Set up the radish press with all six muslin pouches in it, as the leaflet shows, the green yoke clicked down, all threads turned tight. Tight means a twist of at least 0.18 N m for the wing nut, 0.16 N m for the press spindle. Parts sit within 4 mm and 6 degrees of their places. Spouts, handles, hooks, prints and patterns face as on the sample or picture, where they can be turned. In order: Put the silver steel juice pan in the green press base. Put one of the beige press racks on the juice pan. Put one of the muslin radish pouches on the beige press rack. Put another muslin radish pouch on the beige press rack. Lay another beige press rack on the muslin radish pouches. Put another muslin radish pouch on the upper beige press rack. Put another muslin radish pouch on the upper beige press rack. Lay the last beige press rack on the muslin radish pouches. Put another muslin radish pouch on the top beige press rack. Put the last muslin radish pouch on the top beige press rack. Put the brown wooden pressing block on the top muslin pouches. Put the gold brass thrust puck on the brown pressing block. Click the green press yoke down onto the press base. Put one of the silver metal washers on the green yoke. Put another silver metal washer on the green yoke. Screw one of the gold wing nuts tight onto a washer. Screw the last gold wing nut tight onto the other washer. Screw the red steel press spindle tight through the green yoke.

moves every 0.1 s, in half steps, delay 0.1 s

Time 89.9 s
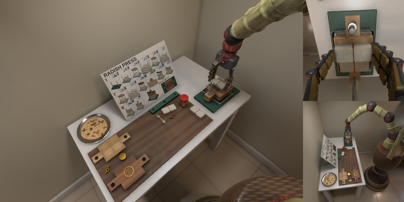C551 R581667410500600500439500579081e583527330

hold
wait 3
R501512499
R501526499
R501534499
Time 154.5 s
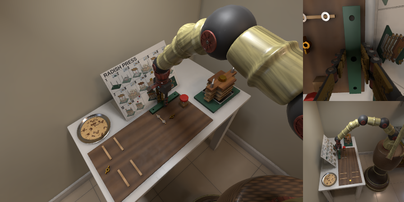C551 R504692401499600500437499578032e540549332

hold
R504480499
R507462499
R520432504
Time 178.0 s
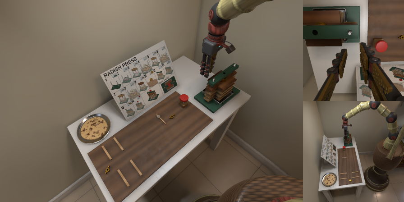C551 R559644407501600501422501437029e573516320

R412552458
R412554458
R412552458
R413552456
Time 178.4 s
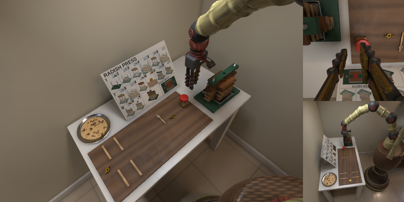C551 R540655399501600501422501437029e563519319

R414552457
R412550458
R412552458
R414552457
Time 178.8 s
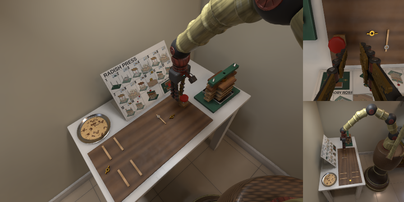C551 R522666391501600501422501437029e553524319

R417550460
R424544464500500503500
R437534471
R454524477
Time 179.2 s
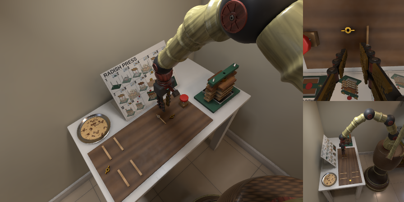C551 R504678383501600501422501437029e542532319

R472514485
R485508490
R493502495
hold
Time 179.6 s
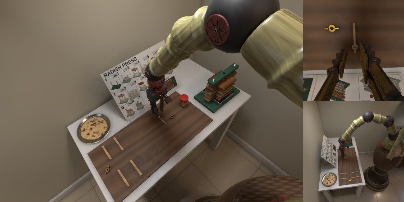C551 R497682379500600501422500437029e537535319

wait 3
R503496497
hold
R504494499
hold
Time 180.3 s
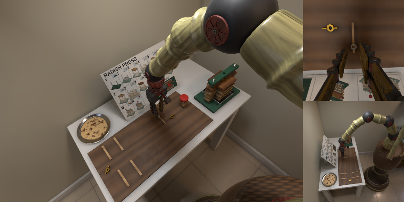C551 R497682379500600501422500437029e537535319

R503496497
hold
R503500497
R501512499
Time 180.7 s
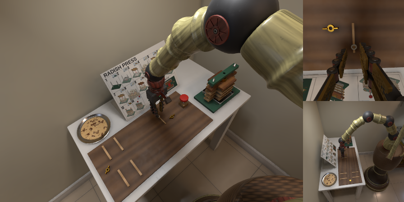C551 R497682379500600501422500437029e537535319

R503526497
R503534497
R501532499
R501524499
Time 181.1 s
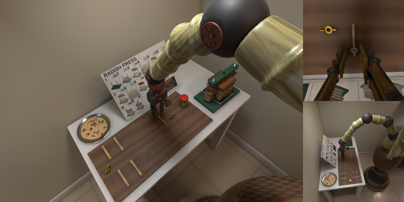C551 R497688379500600500422500437029e536538321

R503518497
hold
hold
R501496499
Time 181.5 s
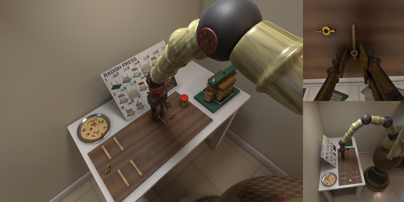C551 R497692379500600500422500437029e535541322

R501496499500500500482
hold
hold
hold
hold
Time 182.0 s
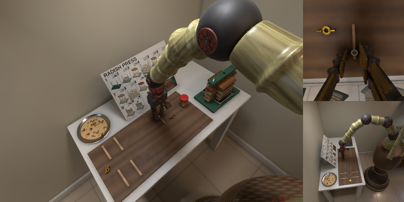C551 R497692379500600500422500437025e535541322

hold
hold
hold
hold
hold
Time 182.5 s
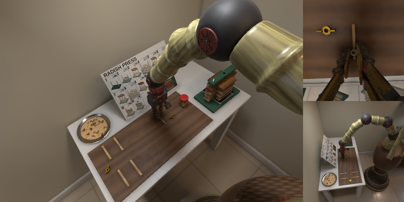C551 R497692379500600500422500437014e535541322

R503486497
R506474497
R520454504
R536440510
R560432518
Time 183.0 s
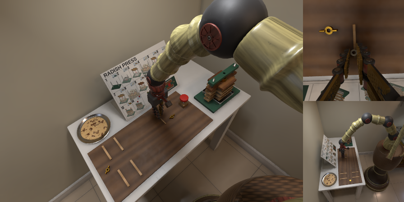C551 R498688379500600501422500437014e537538321

R578432520
R590434523
R590434523
R588436525
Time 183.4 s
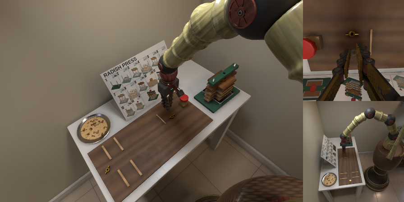C551 R513674384499600501422500437014e547528319

R588434525
R591434525
R590434526
R590434526
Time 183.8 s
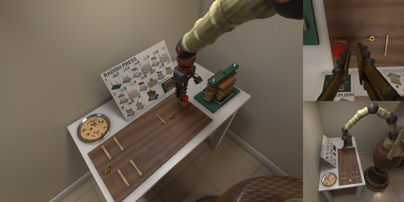C551 R531662389499600501422500437014e559520317

R588434525
R590434523
R591438525
R590446526
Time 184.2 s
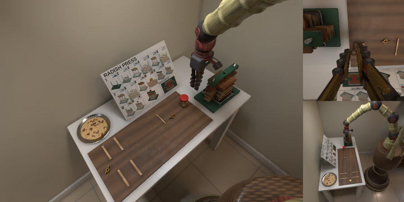C551 R548649395499600500422500437014e569513314

R585460525
R570480520
R553496513
R531508507
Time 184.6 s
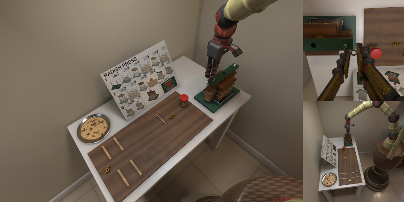C551 R565641400499600500422499437014e577511314

R513510502
R503508497
hold
R503496497
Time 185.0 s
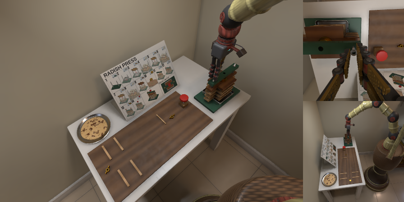C551 R569644401500600500422500437014e578512315

hold
hold
R501498499
R501502499
